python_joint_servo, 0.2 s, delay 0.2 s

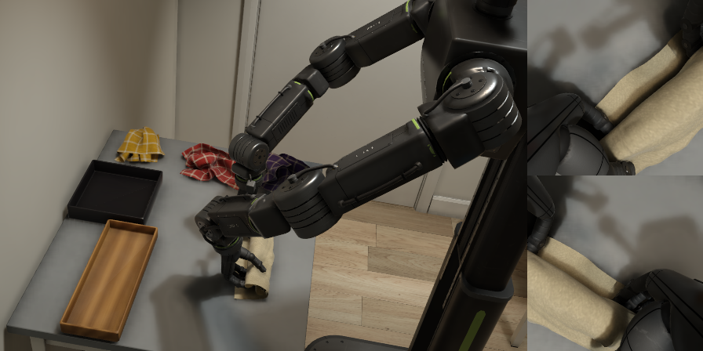R joints 45 15 -88 64 63 -63 57, 395 -30 42, -69 11 -71, 72 1 -70, 54, tips 12 7 105, 17 74 106, 3 73 105, -11 73 102, -23 74 92. L joints 51 15 -103 49 93 -62 39, 382 95 25, -84 -12 -53, -53 0 85, 13, tips 13 -24 104, 17 -50 105, 3 -49 105, -11 -49 102, -23 -46 92. Torso joints 913. Base. Camera 336 1093 1111, 5 -78 -63, -98 -15 11
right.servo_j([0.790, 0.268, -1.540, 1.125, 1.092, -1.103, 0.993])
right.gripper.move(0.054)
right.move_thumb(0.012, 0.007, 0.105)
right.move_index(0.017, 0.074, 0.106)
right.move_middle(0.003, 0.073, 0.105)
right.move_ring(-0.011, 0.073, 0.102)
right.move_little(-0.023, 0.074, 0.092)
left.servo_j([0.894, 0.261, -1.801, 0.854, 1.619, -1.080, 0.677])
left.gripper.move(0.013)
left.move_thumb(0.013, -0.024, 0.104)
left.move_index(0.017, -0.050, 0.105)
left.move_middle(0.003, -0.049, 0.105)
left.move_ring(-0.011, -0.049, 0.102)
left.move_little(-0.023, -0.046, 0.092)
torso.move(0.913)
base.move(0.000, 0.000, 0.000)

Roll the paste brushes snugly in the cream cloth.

right.servo_j([0.745, 0.387, -1.607, 1.419, 0.668, -1.005, 1.337])
right.gripper.move(0.067)
right.move_thumb(0.012, -0.001, 0.105)
right.move_index(0.017, 0.079, 0.106)
right.move_middle(0.003, 0.080, 0.105)
right.move_ring(-0.011, 0.080, 0.102)
right.move_little(-0.023, 0.080, 0.090)
left.servo_j([0.893, 0.259, -1.801, 0.851, 1.621, -1.081, 0.674])
left.gripper.move(0.000)
left.move_thumb(0.014, -0.037, 0.100)
left.move_index(0.017, -0.044, 0.103)
left.move_middle(0.004, -0.047, 0.104)
left.move_ring(-0.010, -0.048, 0.102)
